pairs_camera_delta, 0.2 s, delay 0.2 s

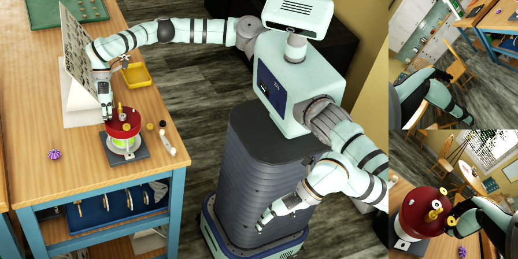R -284 -54 1439, -8 68 73, 12 74 -67, 18, tips 12 26 104, 20 55 105, 5 57 105. L 205 230 1099, -8 68 73, 92 -24 32, 81, tips 13 10 103, 18 -89 104, 3 -90 105. Base. Camera 1188, 8 -68 -73

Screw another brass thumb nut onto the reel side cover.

R: position x=+2 y=+0 z=+1 rotation rx=-4.3 ry=+37.1 rz=+39.6 grip=-17 thumb thumb_x=+4 thumb_y=+23 thumb_z=-10 index index_x=-2 index_y=-15 index_z=-5 middle middle_x=-1 middle_y=-15 middle_z=-6 | L: position x=+0 y=-1 z=+0 rotation rx=-0.1 ry=+0.0 rz=+0.0 | base forward=+0 left=+0 turn_left=+0.1
